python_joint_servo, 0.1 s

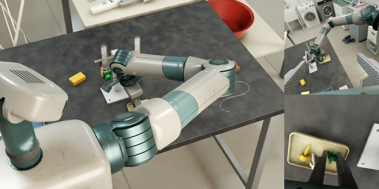R joints 56 63 -75 106 -119 87 -45, 527 -464 19, 2 -21 -98, 100 -2 2, 23. L joints 83 33 -33 107 -54 87 -24, 467 61 584, -21 -83 -51, -95 31 -11, 128. Torso joints 749. Camera -565 27 1329, 63 -29 -72, -43 -90 -1
right.servo_j([0.970, 1.108, -1.302, 1.857, -2.072, 1.516, -0.784])
right.gripper.move(0.023)
left.servo_j([1.449, 0.584, -0.569, 1.860, -0.939, 1.522, -0.417])
left.gripper.move(0.128)
torso.move(0.749)

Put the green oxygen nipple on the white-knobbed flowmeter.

right.gripper.move(0.021)
